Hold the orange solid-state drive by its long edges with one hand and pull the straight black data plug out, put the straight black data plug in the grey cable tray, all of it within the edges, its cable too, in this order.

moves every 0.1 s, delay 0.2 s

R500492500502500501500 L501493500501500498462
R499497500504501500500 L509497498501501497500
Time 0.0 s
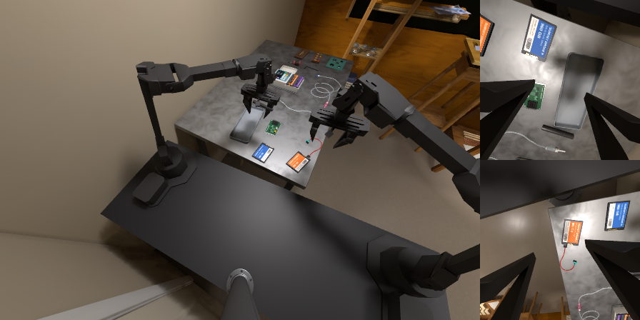C557 R569605333501600499410501543066 L518621384499600499410499543066

R496504502508503497500 L521504495500503497500
R491520503512506493500 L538514489500506496500
R486535505516508488500 L553523484499509495500
R483545506519509486500 L562528480499511494500
R483550508520510484500 L566530479499511494500
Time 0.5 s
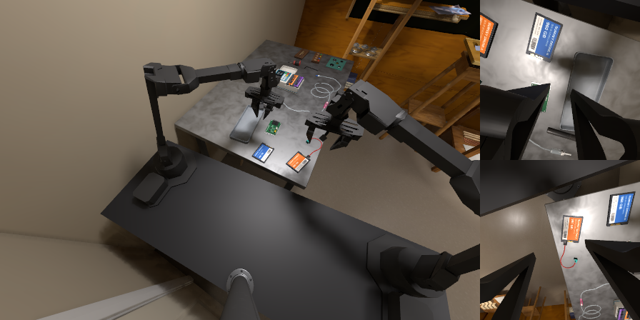C557 R567614335511599510414504551066 L528627381500600498413501549028

R484552509520510484500 L566531479499511494500
R486550510521510484500 L565531479499511494500
R488549511521509484500 L559530479500509495500
R490548511521509483500 L550528480
R495545511518508485500 L538522482
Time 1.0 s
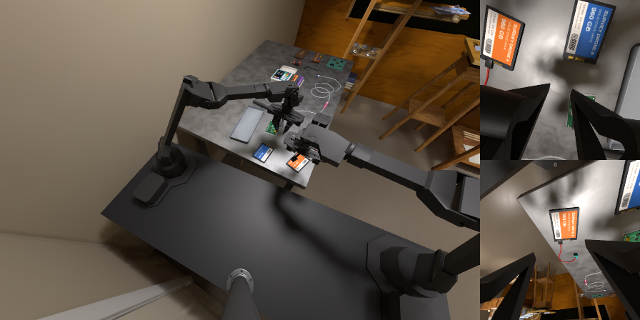C557 R562634338534589530424507565066 L550642374504600496420505560028

R500540511514506488500 L527514487
R504530510509503493500 L518505493501500497500
R506520510
R505510507503500499500
R504503506
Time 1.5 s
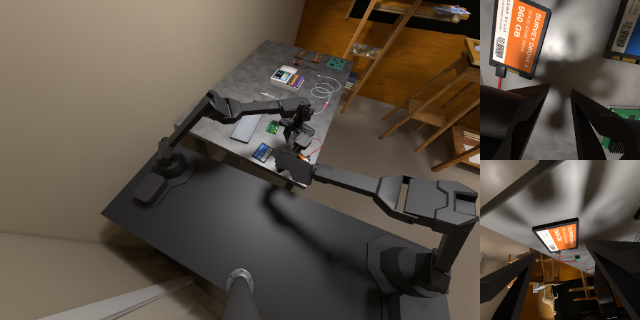C557 R561651341550577540431507572066 L560651369504600496421506561028

L505491500
R501498503
hold
R499500504500501501500
R498504507499502503500
R497505509499502504500
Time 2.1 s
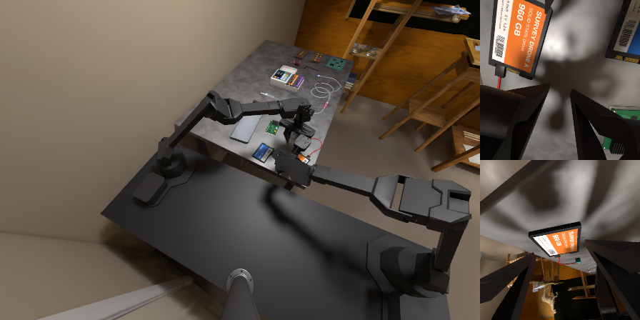C557 R562653341550576541431507572066 L560651369504600496421506561028

R497503510499502504500
R497500508
hold
hold
hold
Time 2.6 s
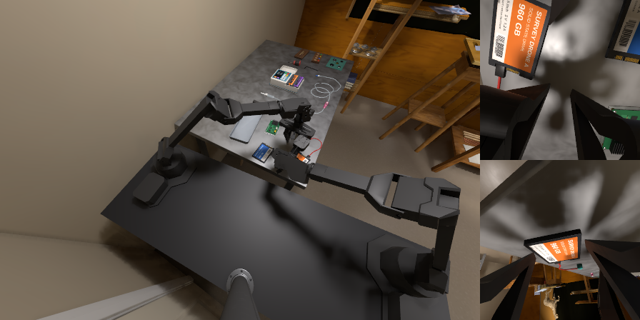C557 R562656343550579537433508574066 L560651369504600496421506561028

hold
R497496502501500502500
R498496499
R498493498501500503500
R499491498502500503500
R497493498502501504500
R496498498
R496499498
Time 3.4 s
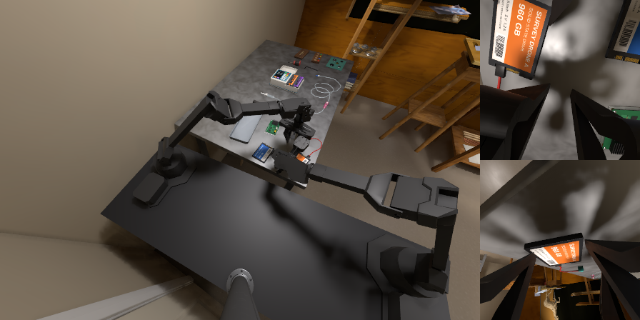C557 R562657342549579537433508574066 L560651369504600496421506561028

hold
R496499498501502504500
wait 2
R496499499501502504495
R494499499502501504500
R483502499502497505500
R471505499502493505500
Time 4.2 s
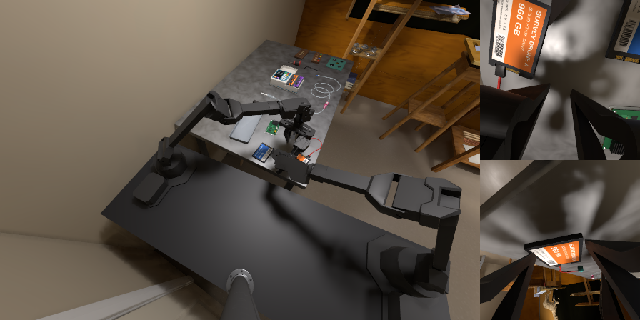C557 R562657342548579537432507573063 L560651369504600496421506561028

R463506498501489505500
R460507497501488504500
R465507495501490503500
R473508493 L506491498500500497500
R486514491499499502500 L514494488499499495500
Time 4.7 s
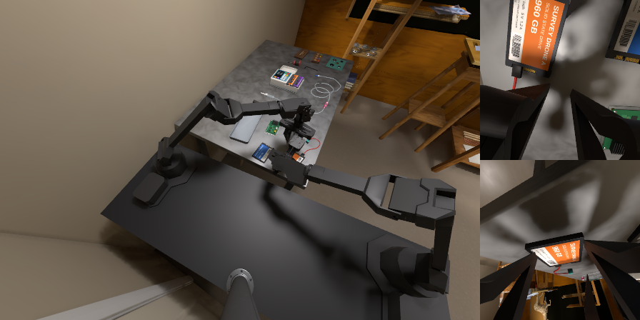C557 R555657344543580543424505565063 L560651369504600496421506561028

R498519490497503501500 L522496477497497494500
R500520490 L522496476497498494500
L517494481
R500521490
hold
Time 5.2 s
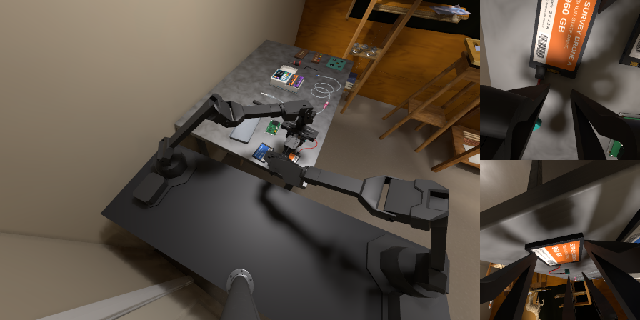C557 R553657344542579545422505562063 L565653364507600494420509559028

L504490501500499497500
L503490501
hold
hold
hold
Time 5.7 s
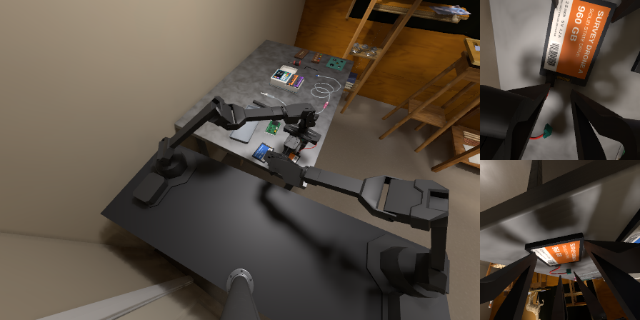C557 R553657344542579545422505562063 L566653362508599493420511559028

L506494501502499499500
L509498500503499501500
L510500499504499502500
L509499497
L507495496502500500500
hold
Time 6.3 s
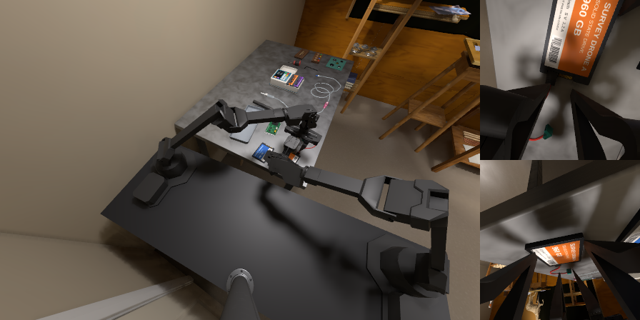C557 R553657344542579545422505562063 L567655363505600496419507558028

hold
hold
L506493497
L508495495501499497500
L509497494
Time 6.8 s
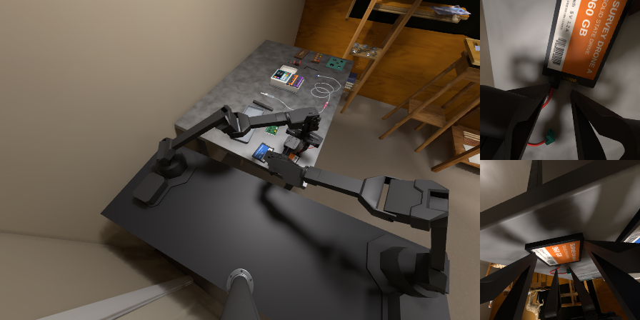C557 R553657344542579545422505562063 L568656362504600497419505558028

L509496494501500496500
L508495495
L508495497
hold
hold
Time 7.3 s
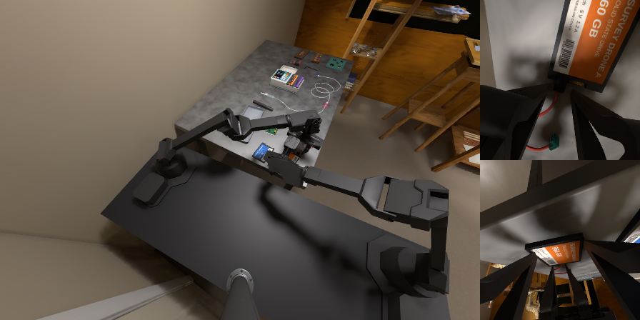C557 R553657344542579545422505562063 L570658360505600498419506558028

hold
hold
R500523492497503502500 L504485501501500496478
R499524493497503503500 L504480503501500495500
R499525493 L504478503
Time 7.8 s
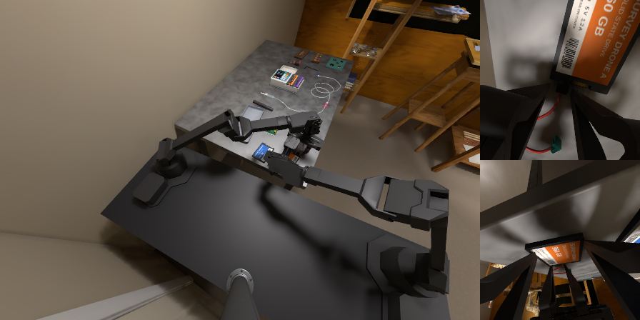C557 R553657344542579545422505562063 L571659360505600498418506558027

L504478505501499495500
L504477515501498494500
R499524493 L504476527502495494500
R496524490 L504476538502493493500
R492524487497503504500 L503475549503491493500
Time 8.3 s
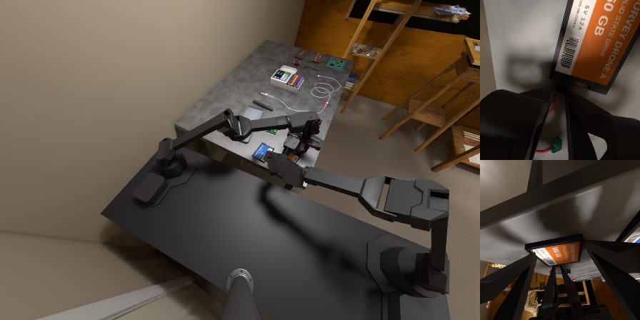C557 R553657345541579545421506561063 L571659361506600498419506558013

R487525483 L503474557504490492500
R483525479497501505500 L502474565504489492500
R477525472497501505500 L501474571505488491500
R473526469497500505500 L500474577505487491500
R472526467 L499474577
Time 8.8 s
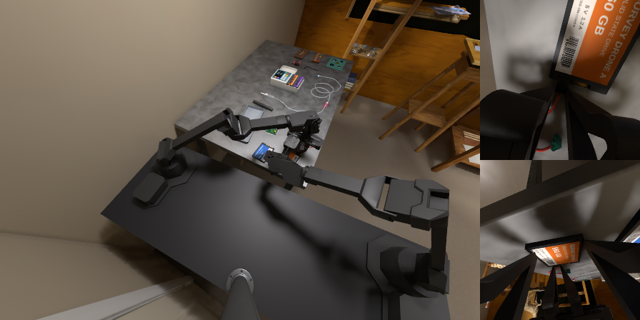C557 R553657345541579546421506561063 L571658362507600498418507557013

R472526466
hold
hold
hold
hold
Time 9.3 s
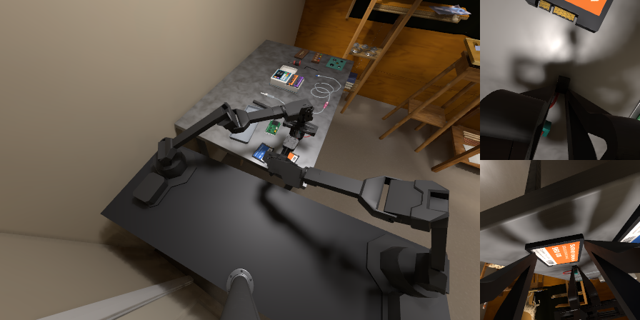C557 R551657344540579547420505560063 L568658384509600502411507546013

hold
hold
hold
hold
R482522477 L504465501502499492500
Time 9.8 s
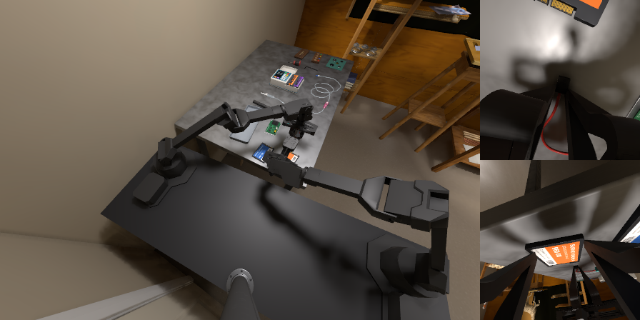C557 R551657344540579547420505560063 L569658380509600502412507548013

R486519484498502504500 L501452499502499490500
R490515492 L497431497503499487500
R497511498499502503500 L494414496503499484500
R512507499499508502500 L492405496504498483500
R528504498498514501500 L490402496504498482500
R540503497497519500500 L487403498504498482500
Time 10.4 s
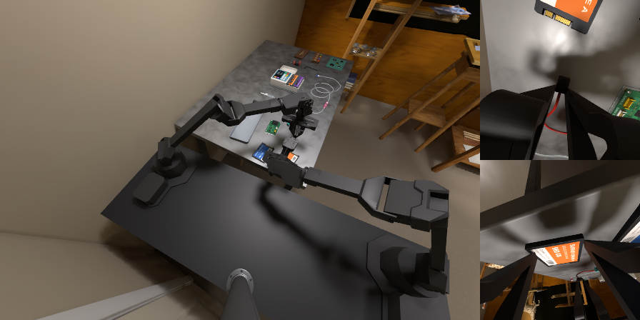C557 R551657345540579547420505559063 L567644380518598504413514547013

R546502496497522500500 L484405500504498483500
R539502497498519500500 L479413503502498491500
R528501497498514500500 L471423508500498500500
R512496497500507501500 L456434518498498506500
R501489498501502503500 L443443529498498508500
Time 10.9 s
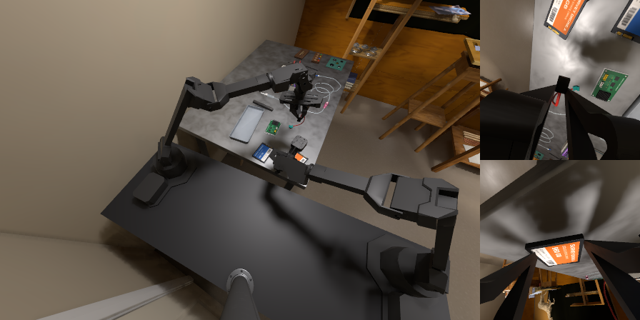C557 R562657343548579538432507573063 L562615379532594508414525545013

R495478500502500504500 L436459538498497508500
R494466501501500506500 L433469544498497508500
R496453497500501508500 L432484544498497509500
R500441491499502510500 L434494543498497511500
R506439481499503511500 L438497539499497510500
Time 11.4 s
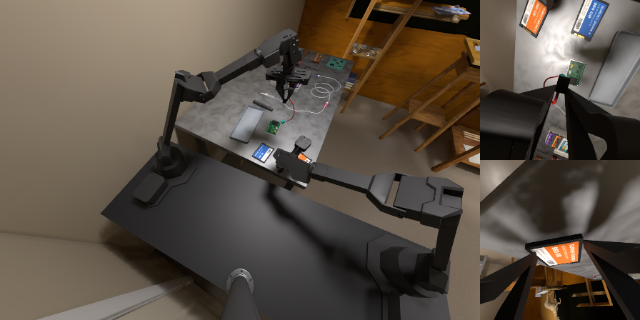C557 R563654342548581534433508574061 L538603394514599504410511542013

R512444471498503511500 L444497535499497508500
R516451464497502511500 L453495529
R516456460497502511500 L462494524501499500500
R515460462498502510500 L473492517
R513465465498502509500 L482490512
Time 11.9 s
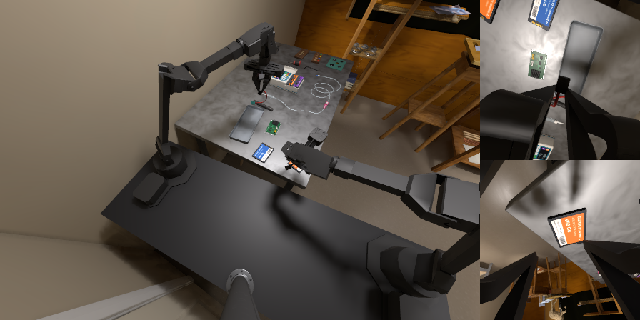C557 R567639333540587529435504576061 L518608408501600500408501539013

R510472473
R507478481500501505500 L494487502
R504484489
hold
hold
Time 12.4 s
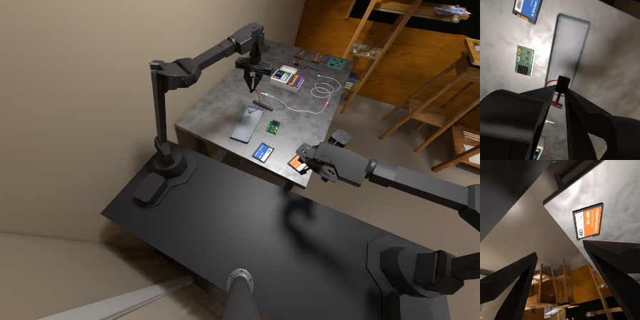C557 R571630321533591525437502577061 L513609412501600500408501539013

hold
hold
hold
hold
hold
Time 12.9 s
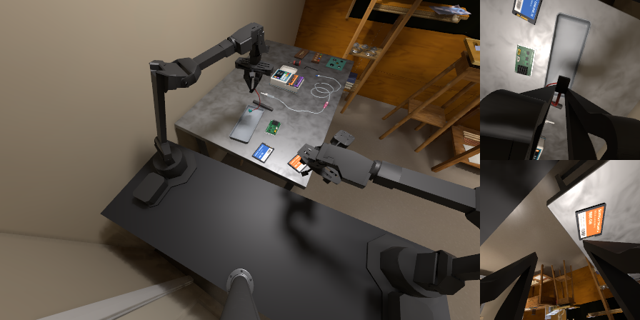C557 R571630321533591524437502577061 L513609412501600500408501539013

hold
hold
hold
hold
hold
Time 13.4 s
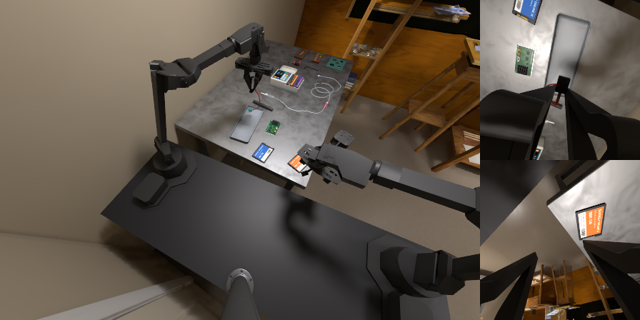C557 R571630321533591524437502577061 L513609412501600500408501539013

L498492499503500497500
L499501499
L499513498504500498500
L499523498
L499529495
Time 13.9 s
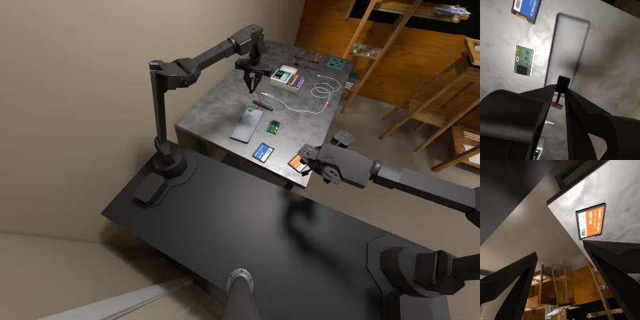C557 R571630321533591524437502577061 L513612412501600501408500539013

L497532491
L494530486
L492528480
L490525475
L489523471
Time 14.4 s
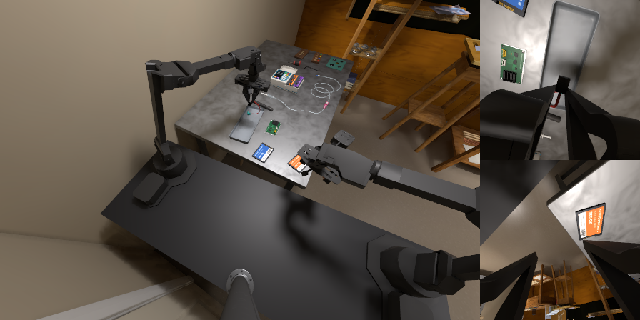C557 R571630321533591524437503577061 L511629409500600502408499539013

L487521470
L487520469
L486520470
L487520471
L489523476502501498500
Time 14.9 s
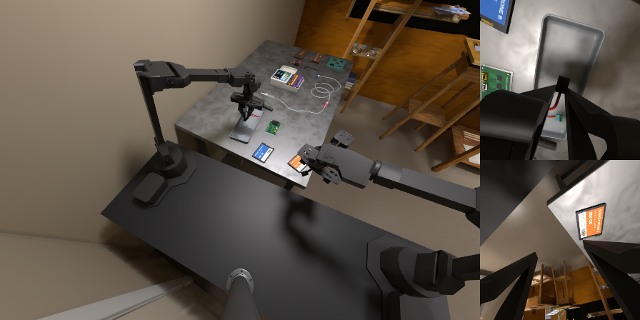C557 R571630321533591524437503577061 L506642397500600502408499539013

L492525482501501499500
L496522489
L499518494
L500515498
L501510499
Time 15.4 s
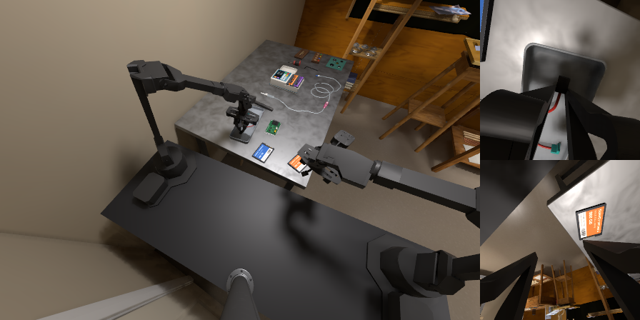C557 R571630321533591524437503577061 L501653389500600502408499539013

L501505500
hold
hold
hold
L501498500500500500517
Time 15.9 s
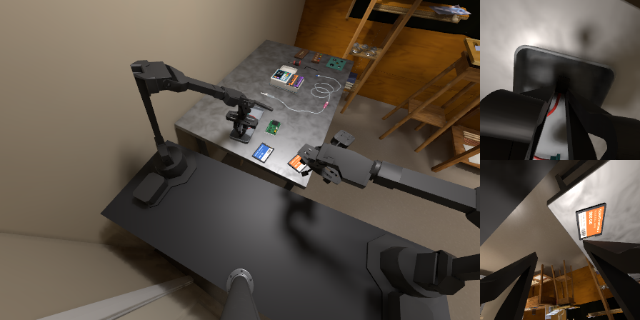C557 R571630321533591524437503577061 L501657389500600502408499539013

L502495500
L503485501501500498500
L506471502502501497500
L507455502502501495500
L505440501
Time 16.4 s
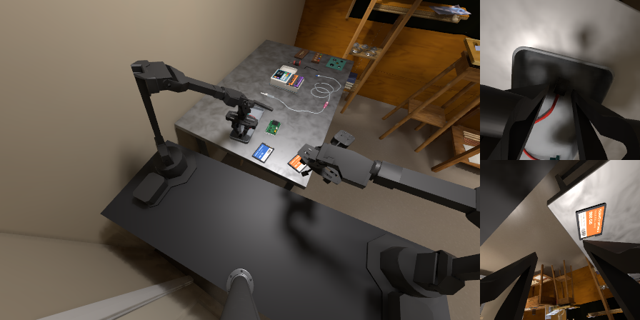C557 R571630321533591524437503577061 L500657388499600502408498539030

L499435497
L491434493
L481439488501500497500
L472446483501500498500
L469453481
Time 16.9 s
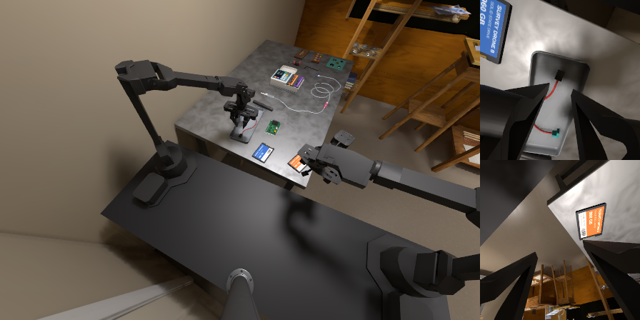C557 R571630321533591524437503577061 L498638387500600502408500540030

L468461481
L475471484
L482479488
L490486493
hold
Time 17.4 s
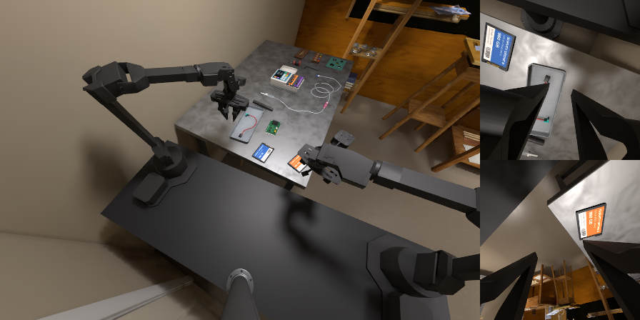C557 R571630321533591524437503577061 L487623381501600502408500540030

hold
hold
hold
hold
hold
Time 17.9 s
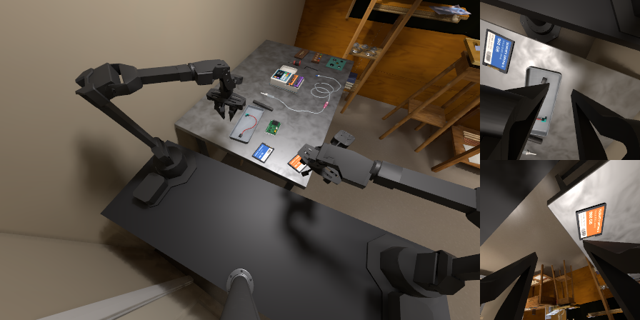C557 R571630320533591524437503577061 L486622380501600502408500540030

hold
hold
hold
hold
hold
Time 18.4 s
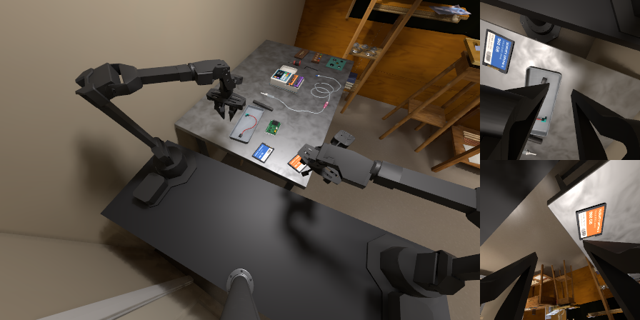C557 R571630320533591524437503577061 L486622380501600502408500540030

done
